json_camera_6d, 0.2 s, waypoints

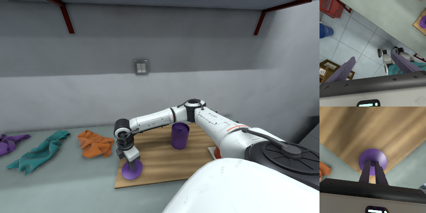R -142 307 543, 0 86 51, 67 38 -64, 16. L -394 214 -29, 0 86 51, 68 -38 63, 128. Base. Head -47 31. Camera 579, 0 -86 -51
{"right": {"position": [-0.142, 0.307, 0.543], "rotation": [0.743, -0.345, 0.574, 0.670, 0.380, -0.638], "gripper": 0.016}, "left": {"position": [-0.394, 0.214, -0.029], "rotation": [-0.735, -0.348, 0.581, 0.678, -0.378, 0.631], "gripper": 0.128}, "base": [0.000, 0.000, 0.000], "head": [-0.826, 0.539]}

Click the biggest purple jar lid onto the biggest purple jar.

{"right": {"position": [-0.139, 0.296, 0.540], "rotation": [0.742, -0.347, 0.573, 0.670, 0.380, -0.637], "gripper": 0.000}, "left": {"position": [-0.394, 0.214, -0.029], "rotation": [-0.735, -0.348, 0.581, 0.678, -0.378, 0.631], "gripper": 0.128}, "base": [0.000, 0.000, 0.000], "head": [-0.826, 0.540]}
